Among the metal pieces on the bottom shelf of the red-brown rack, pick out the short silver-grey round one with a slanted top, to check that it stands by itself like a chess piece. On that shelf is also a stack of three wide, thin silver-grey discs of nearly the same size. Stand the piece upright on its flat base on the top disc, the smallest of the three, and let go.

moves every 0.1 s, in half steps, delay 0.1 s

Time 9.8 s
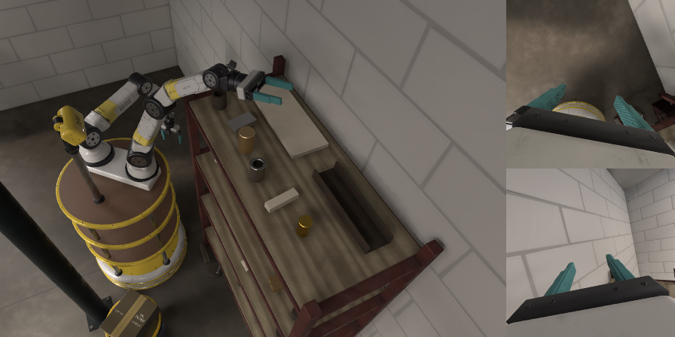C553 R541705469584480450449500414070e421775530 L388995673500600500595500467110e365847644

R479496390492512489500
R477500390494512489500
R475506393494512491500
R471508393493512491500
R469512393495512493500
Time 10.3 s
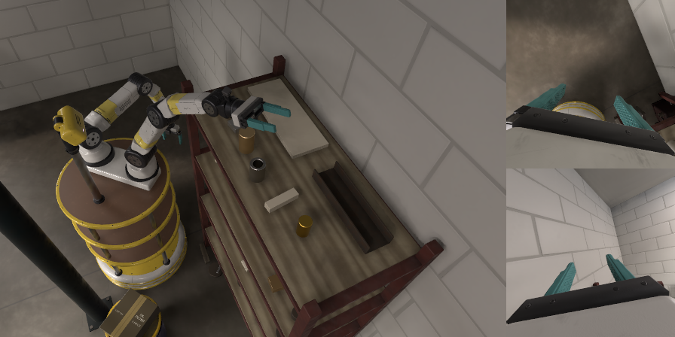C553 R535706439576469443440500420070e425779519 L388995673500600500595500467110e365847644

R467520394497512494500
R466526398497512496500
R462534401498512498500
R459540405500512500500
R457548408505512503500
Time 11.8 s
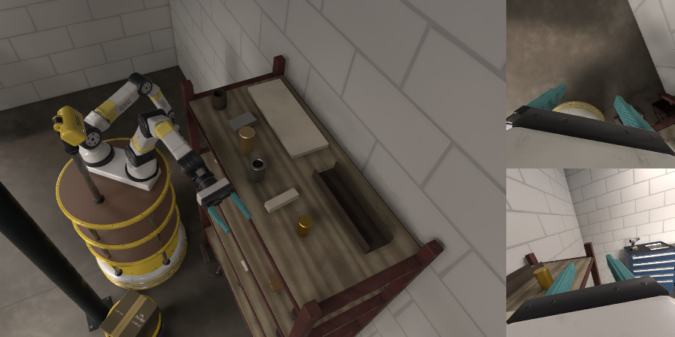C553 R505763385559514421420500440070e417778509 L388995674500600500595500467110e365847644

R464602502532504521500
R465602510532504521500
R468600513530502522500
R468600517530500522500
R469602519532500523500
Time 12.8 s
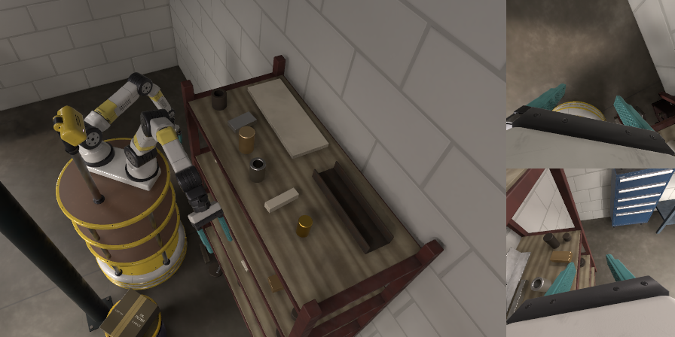C553 R489818395540573444419500442070e419779509 L388995673500600500595500467110e365847644

R472604531530498522500
R475606532529496520500
R475604532527496520500e526520484
R475602532525496518500
R477602532525494518500
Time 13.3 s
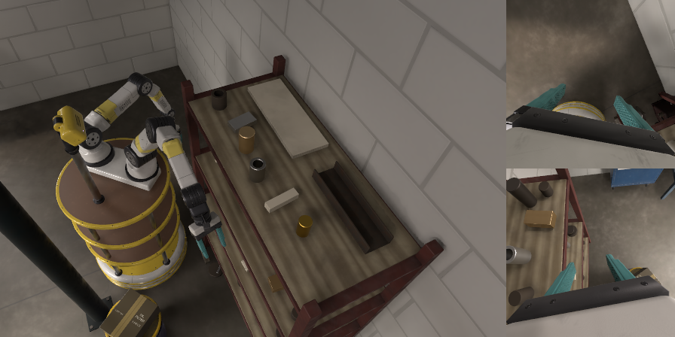C553 R482851405524592470421500439070e425784503 L388995673500600500595500467110e365847645

R476602530523494519500
R478604530521494517500
R480602529519492515500
R480602529519490515500
R480602527516490514500
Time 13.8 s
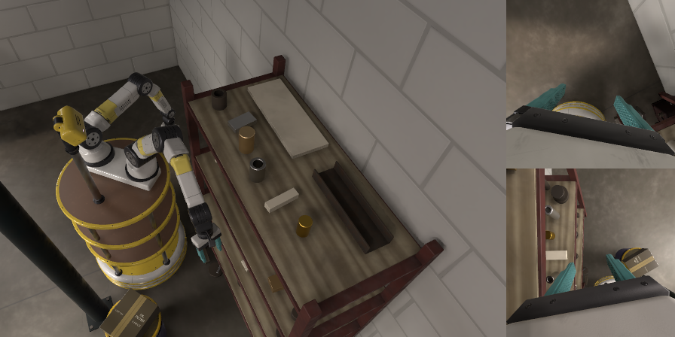C553 R477880414509599490426500433070e432792497 L388995673500600500595500467110e365847645

R480602527514490514500
R482600529514490512500
R482600527512488512500
R482600525510488511500
R484600527510486511500
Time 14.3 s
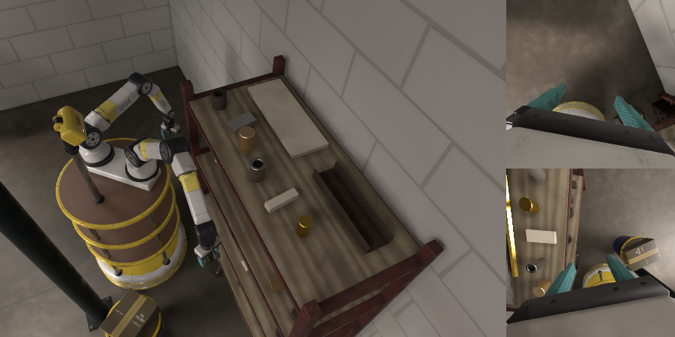C553 R472909422497600503434500425070e439802491 L388995673500600500595500467110e365847645

R484596525507486509500
R483588523505486507500
R485570519505488505500
R490552516503490504500
R495528507
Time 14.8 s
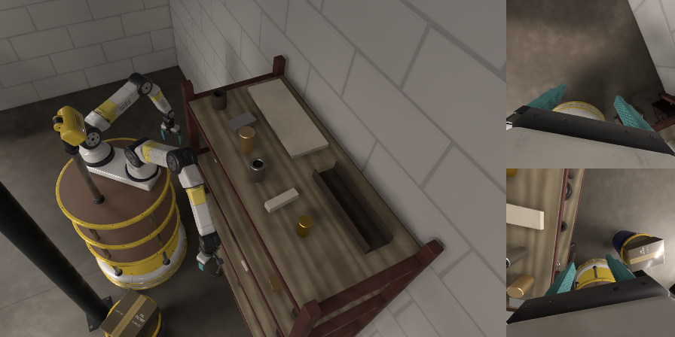C553 R469930428490599507442500418070e444810487 L388995673500600500595500467110e365847645

R498508502500498500500
hold
hold
R498498498
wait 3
R500498498
hold
hold
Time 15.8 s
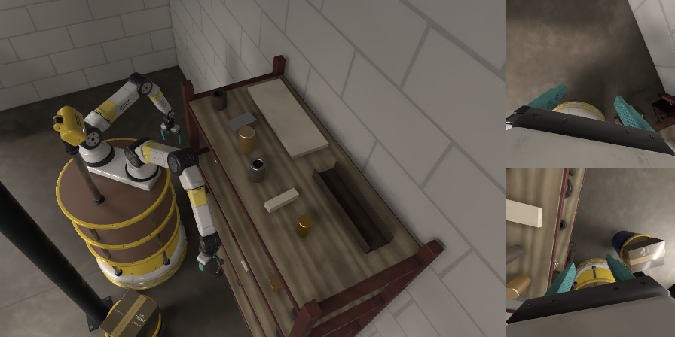C553 R469932428489599507444500417070e445812486 L388995673500600500595500467110e365847645

hold
R483510519505496503500
R467522538507490509500
R458534555506486511500
R450544567506484511500
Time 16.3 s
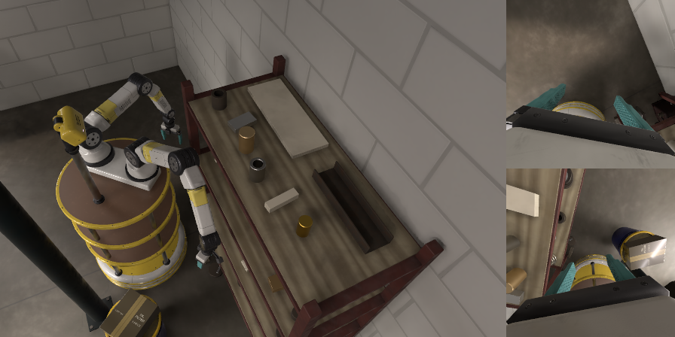C553 R463937436483598510450500414070e446811488 L388995673500600500595500467110e365847645

R448550571506484509500
R451552573505486507500
R457554572503488506500
R461558571501488504500
R464562570500490500500
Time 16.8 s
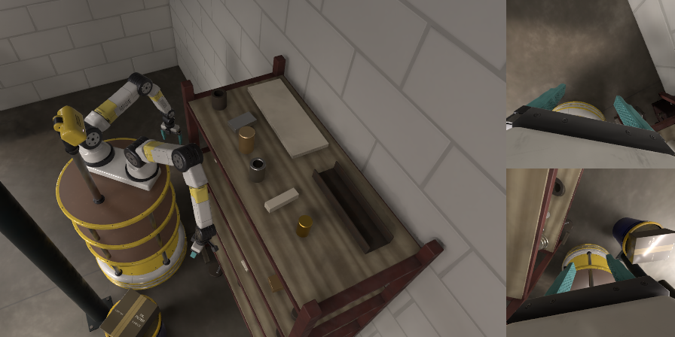C553 R451951454476597510461500408070e449812492 L388995673500600500595500467110e365847644

R470564569499492496500
R474568567497492492500
R478570566496492490500
R482572564496494488500
R487576561496494485500
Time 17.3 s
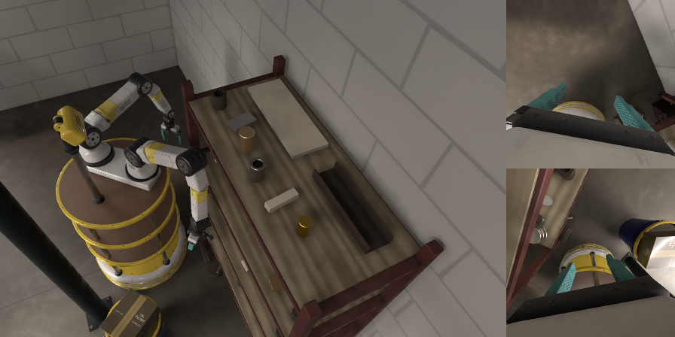C553 R444970473480598506468500405070e453817491 L388995674500600500595500467110e365847644

R491578558495494483500
R497580555495494479500
R504584552494494477500
R511586547494492475500
R519586544494490473500
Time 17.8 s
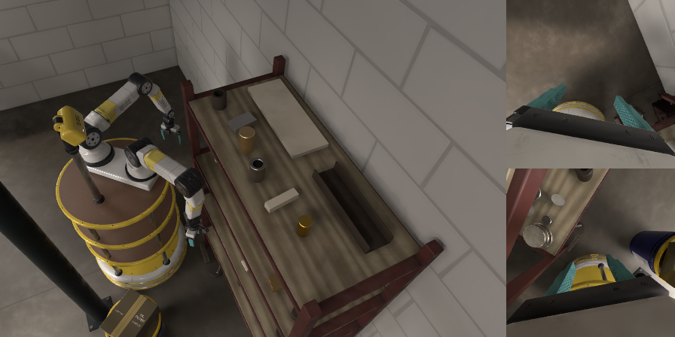C553 R444996491501600500475500403070e450842473 L388995673500600500595500467110e365847645

R526588538493490471500e498620472
R535588531495488468500e516620501
R542588524495484468500e521618517
R549586517495482468500e516612524
R556582509497480468500e508604523
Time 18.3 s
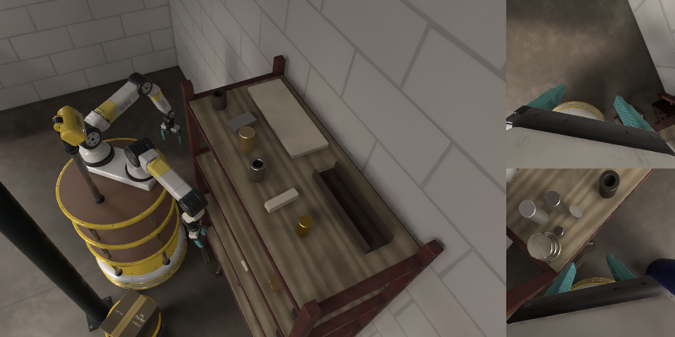C553 R453999499526597497487500401070e452868472 L388995673500600500595500467110e365847645

R561574503497480470500e494594515
R566570496498478472500e495584521
R571566491500476474500e491576520
R575562488502474475500
R578558482503472477500e480568511
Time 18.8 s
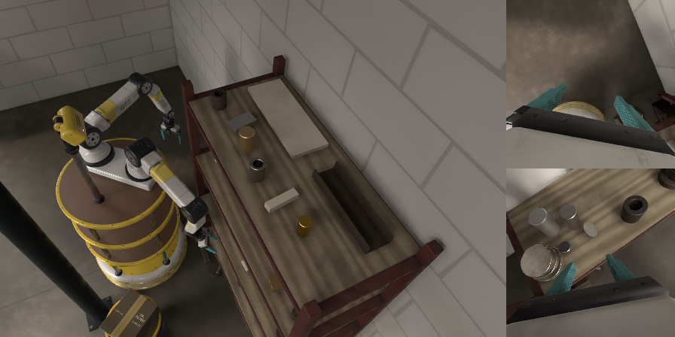C553 R472999499550586504508501400070e452893477 L388995674500600500595500467110e365847644

R580552479503472479500e488564524
R570542481501476484500e487556520
R556532481502482488500
R542522485501488492500
R531516489501492496500
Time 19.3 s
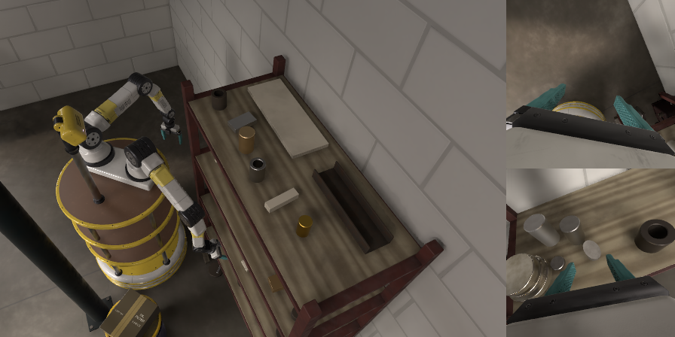C553 R492999495561577520530500405070e446912482 L388995673500600500595500467110e365847644

R517508493500494498500
hold
hold
R510510502
R525524504500498498500
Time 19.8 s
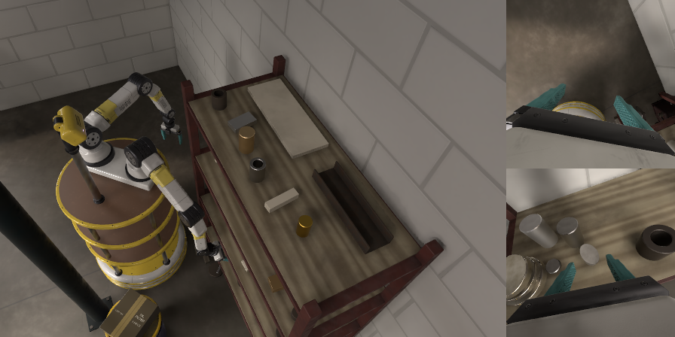C553 R495999494561576521533500405070e445915484 L388995673500600500595500467110e365847644

R533534507502496498500
R533538507
R530534508500498498500
R523526506
R517518503
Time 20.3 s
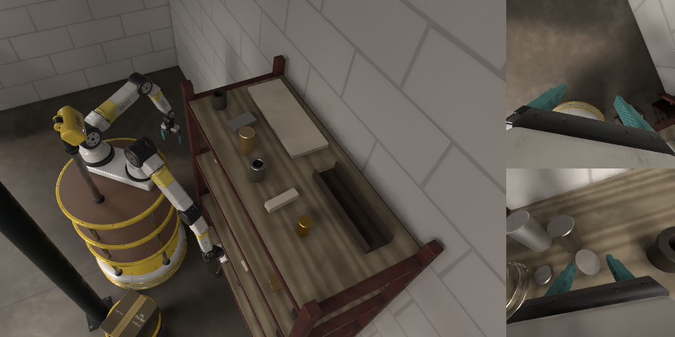C553 R503999496562575524535500406070e442926492 L388995673500600500595500467110e365847644

R510512502
R504506501
R502500500
hold
R500498500500500500500
hold
R500498500500500500460
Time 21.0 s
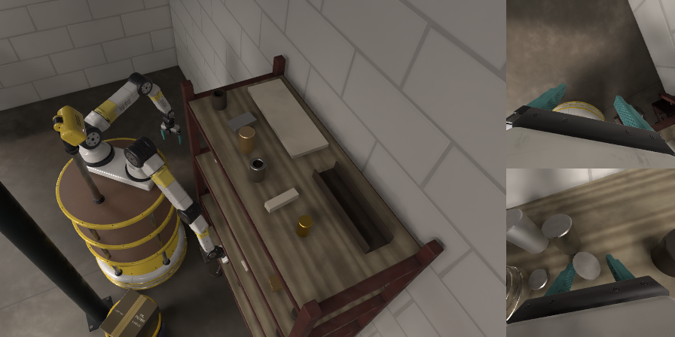C553 R505999497562575523535500406070e440931497 L388995673500600500595500467110e365847644

R498498500500500500460
R498498500500500500460
hold
hold
R500498500500500500460
R500498500500500500490
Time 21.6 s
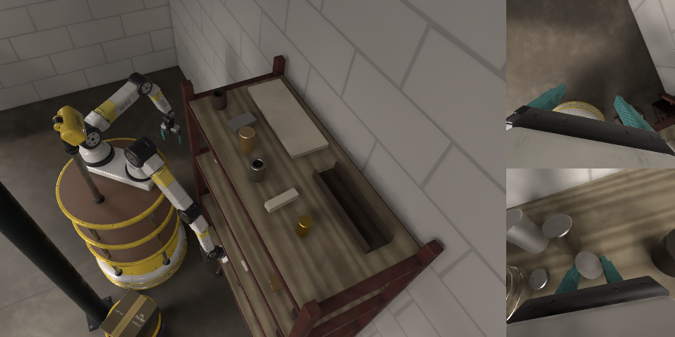C553 R505999497561576523535500406045e441931497 L388995673500600500595500467110e365847644

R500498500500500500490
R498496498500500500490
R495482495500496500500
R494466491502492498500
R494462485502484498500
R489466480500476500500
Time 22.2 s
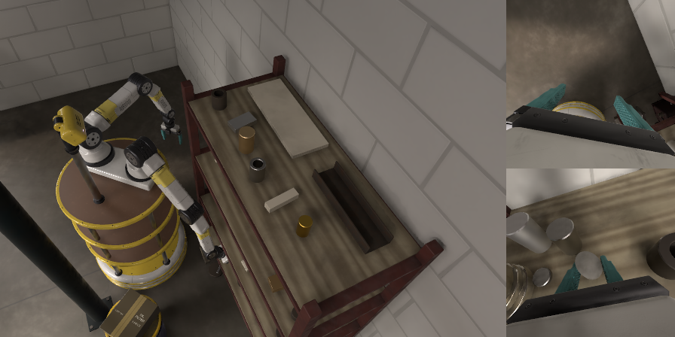C553 R504999496561575526539500408045e443926494 L388995673500600500595500467110e365847644

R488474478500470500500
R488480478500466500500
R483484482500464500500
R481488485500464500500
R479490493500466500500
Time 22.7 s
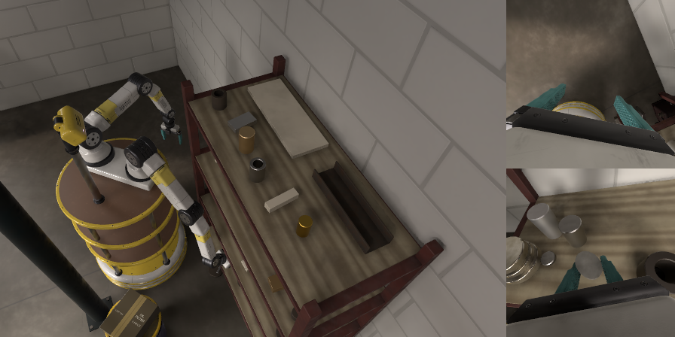C553 R501999490550575543566500425045e443925492 L388995673500600500595500467110e365847645

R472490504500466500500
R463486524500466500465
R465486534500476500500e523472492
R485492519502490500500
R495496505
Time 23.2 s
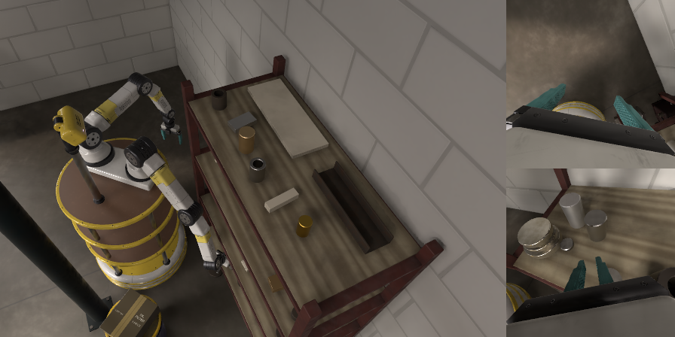C553 R493999494536575555584500446003e442925491 L388995673500600500595500467110e365847644

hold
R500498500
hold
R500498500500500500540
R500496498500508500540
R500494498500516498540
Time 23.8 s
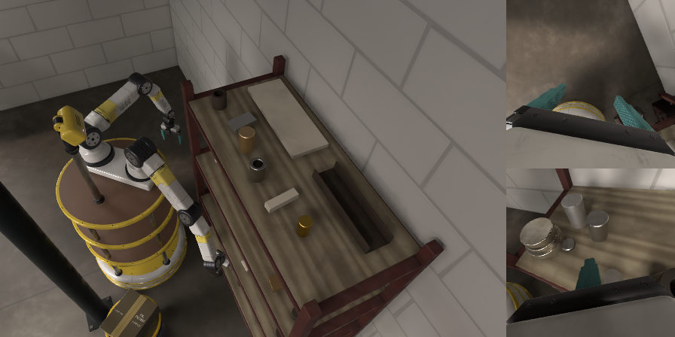C553 R493999494536575555584500445000e442925491 L388995673500600500595500467110e365847645

R502490498502526498540
R501490496502532500540
R501492494500534500530
R501492494500534498500
R499494494502534498500
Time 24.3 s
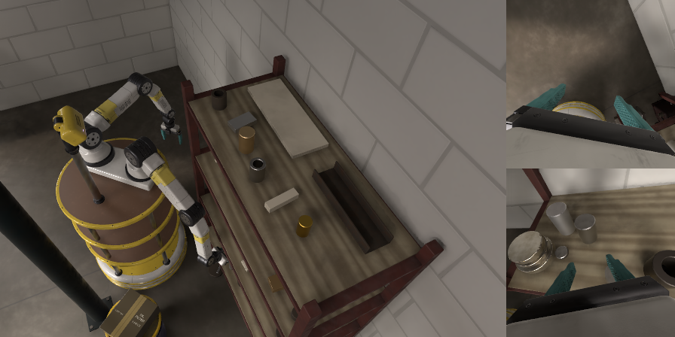C553 R494999493551575543565500424070e446916486 L388995673500600500595500467110e365847645

R499496494502536500500
R499496492500536500500
R497496492500534498500e499494492
R497500492502534498500
R499500492502534498500e503502506
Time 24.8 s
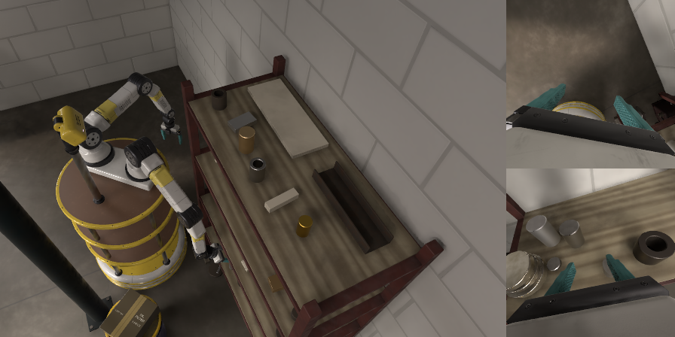C553 R493999491563574524536500407070e444912480 L388995674500600500595500467110e365847645

R496500490500536498500e510502515
R494502491500536498500e508506513
R494504491500534498500
R494504489500534498500
R494504489500536498500
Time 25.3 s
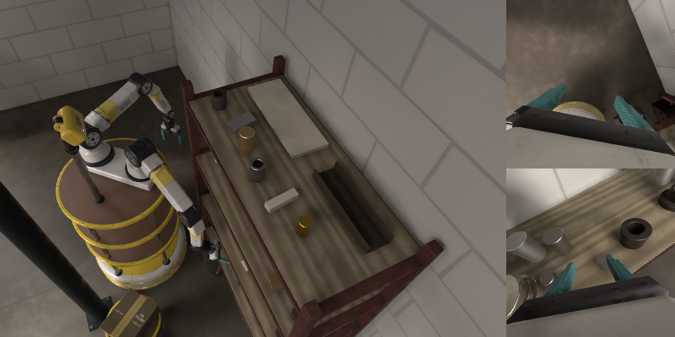C553 R492999489569573502503500400070e445913482 L388995673500600500595500467110e365847644

R492506489500536498500e505512517
R494506489500534498500e515514528
R492508489500534498500e513514528
R492508489500534498500e503516520
R494508489500532498500e498518514
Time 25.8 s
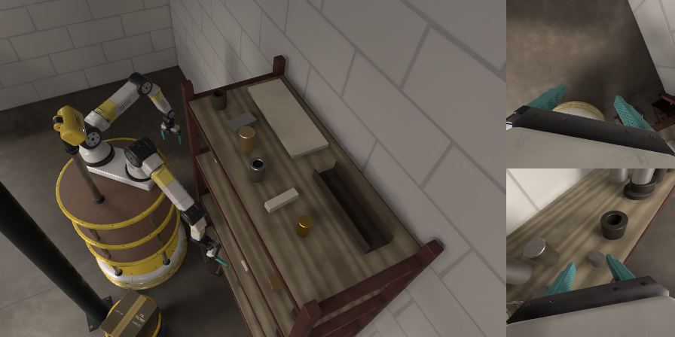C553 R490999486566572479469500405070e446917487 L388995674500600500595500467110e365847644

R496510490498526498500e496518515
R499510492498520498500
R501506492500512500500
hold
R500498500500502500500
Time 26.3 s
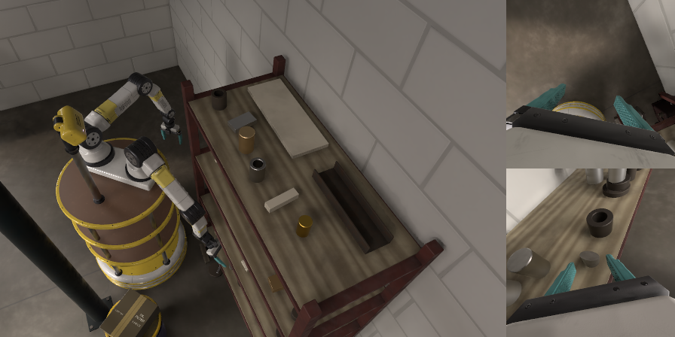C553 R490999484562571466452500412070e445921490 L388995673500600500595500467110e365847644

R498498500
hold
R500500498
R511512492
R522526486500500498500
R528532485500502498500
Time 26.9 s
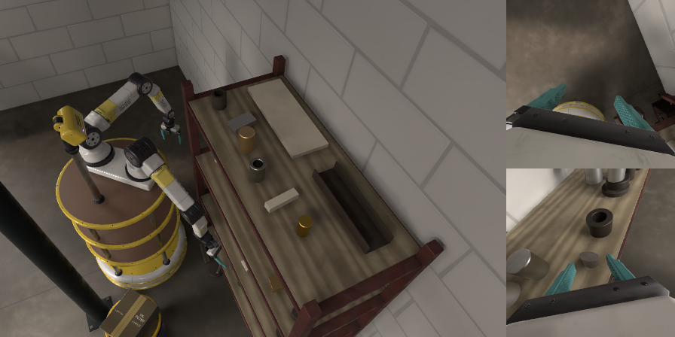C553 R491999483561571466451500413070e445922491 L388995673500600500595500467110e365847644

R526530486
R522524486
R517516489
R507508495
R502502498
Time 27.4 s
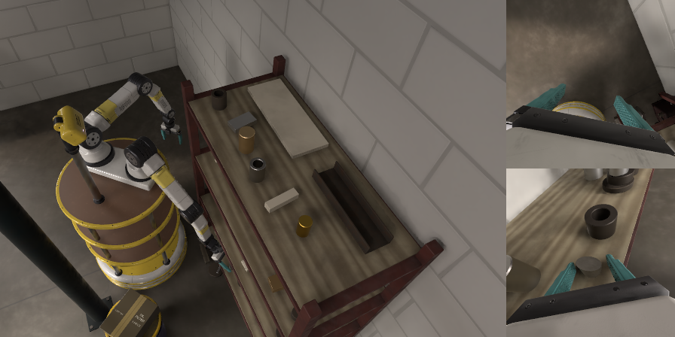C553 R498999479562571465450500413070e442930498 L388995673500600500595500467110e365847644

hold
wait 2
R500498500
hold
R502498502
hold
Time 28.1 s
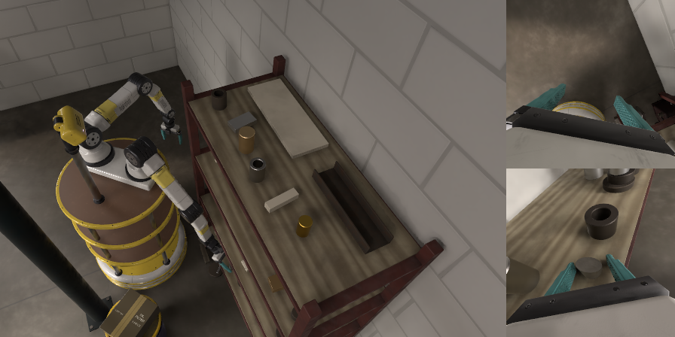C553 R499999479562571465450500413070e442931498 L388995673500600500595500467110e365847644

hold
R498498500
hold
R500498500500500500495
hold
R500498500500500500495
R498498498
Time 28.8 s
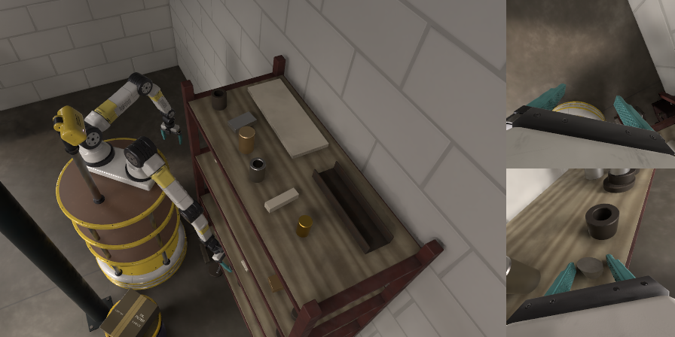C553 R499999479561571465450500413070e442931498 L388995673500600500595500467110e365847644

R498498498500500500495
hold
hold
R500500500500500500495
R500500500500500500495
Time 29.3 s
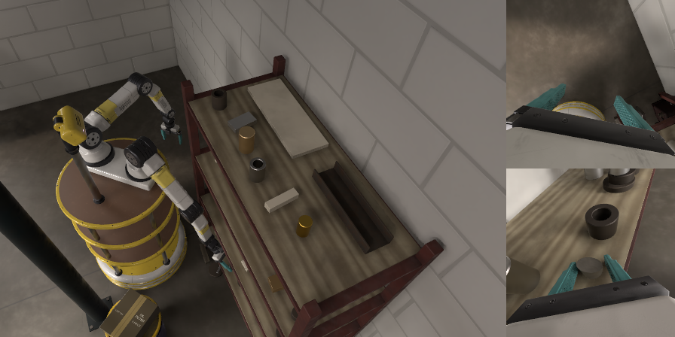C553 R499999479561571465450500413060e442930498 L388995673500600500595500467110e365847644

R498498500
R498498500500500498495
hold
R500498500500500500495
hold
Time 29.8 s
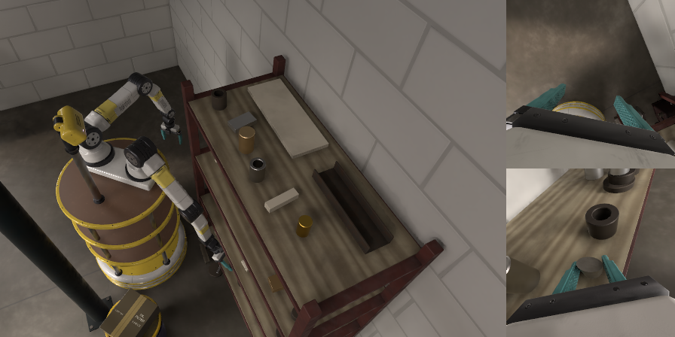C553 R499999479562570465450500413046e442931498 L388995673500600500595500467110e365847644

R498498500500500500495
hold
R500498498502500500495
R500498498502500500504
hold
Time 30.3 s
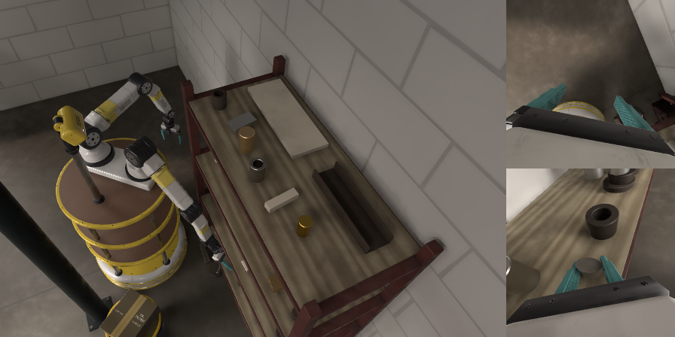C553 R499999479561571465450500413045e442931498 L388995673500600500595500467110e365847644

hold
R500496502
R500486502500496500500
R501476504498492500500
R503476506500486500500
R504482512500482500500
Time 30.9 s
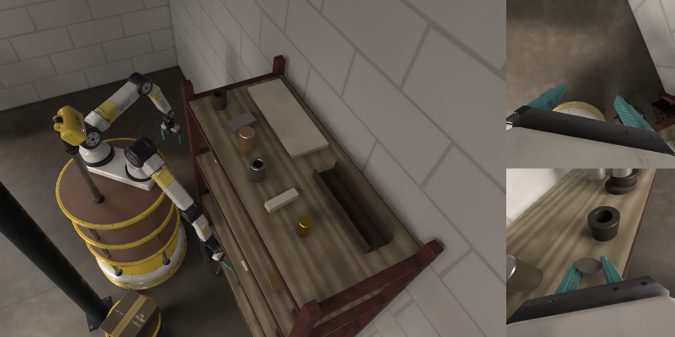C553 R499999480562571467453500412045e443928496 L388995673500600500595500467110e365847644

R504486514500478498500
R502490514500476498500e496492486
R504492512500480500500e496494486
R503496508500486500500e499496494
hold
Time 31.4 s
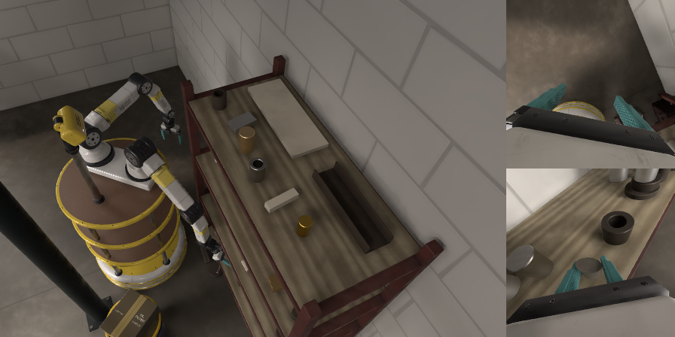C553 R500999483568571479471499404045e444924493 L388995673500600500595500467110e365847644

R498498500
hold
hold
hold
R501494508502494500500
R502490526500482502500e505490493
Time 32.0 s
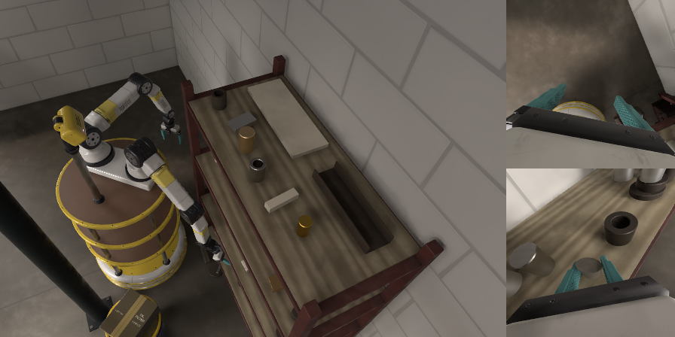C553 R500999484568570481474499403045e444924492 L388995673500600500595500467110e365847644

R501486544500470502500e506484489
R498482563500460502500e508480485
R494474576500452502500e507474481
R485470585502444502500e509468478
R475464589502440502500e509468478
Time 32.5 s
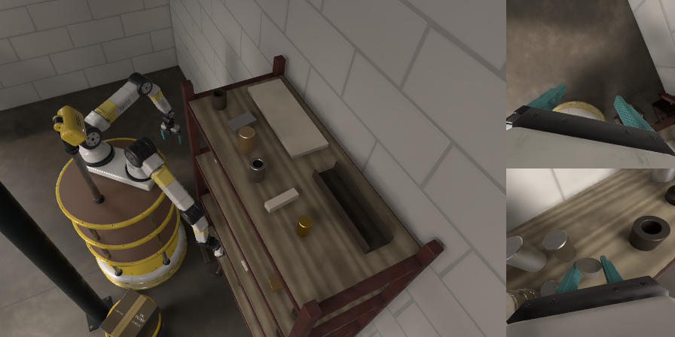C553 R499999500569572506510499400045e447917488 L388995673500600500595500467110e365847644

R465462588502442500500e507468479
R460462579502446498500e505470481
R460466565504452497500e503474483
R463470550504462497500e502480488
R473480533502476498500e501486492
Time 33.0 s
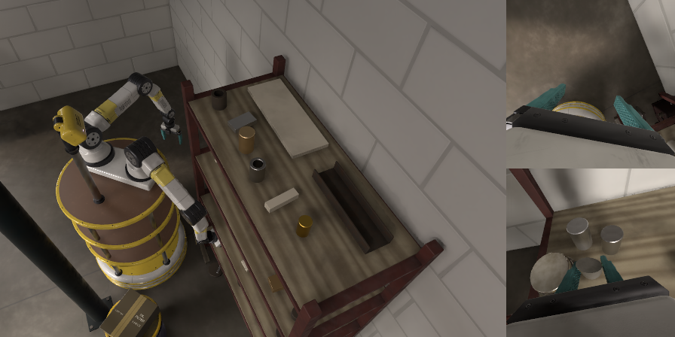C553 R491999520559572537553500415045e448910483 L388995673500600500595500467110e365847644

R486490516502488498500
R497494505
hold
hold
hold
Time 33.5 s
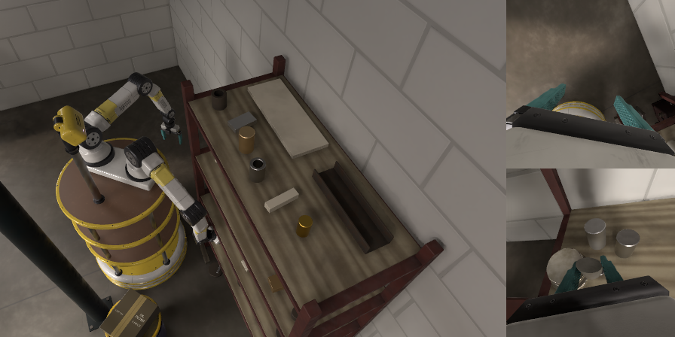C553 R487999525555570545563500422045e448909482 L388995673500600500595500467110e365847644

R493494521500498500500
R487492547500496500500
R482496568500496500500
R480502576500496500500
R482510566500496500500
